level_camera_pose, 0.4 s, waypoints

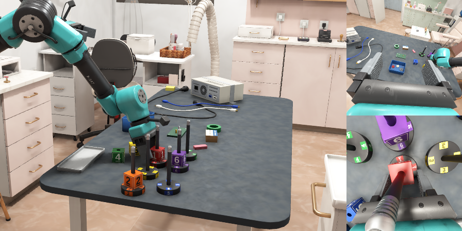R -58 523 1314, 35 92 -16, -40 -1 -92, 56. L -333 180 1697, 97 22 -14, -14 2 -99, 94. Camera 563, 1 29 96, 100 -3 0
R485631578535592484460499408056 L417545674597522486486502401094

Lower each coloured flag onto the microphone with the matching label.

R484629579535592484460499408062
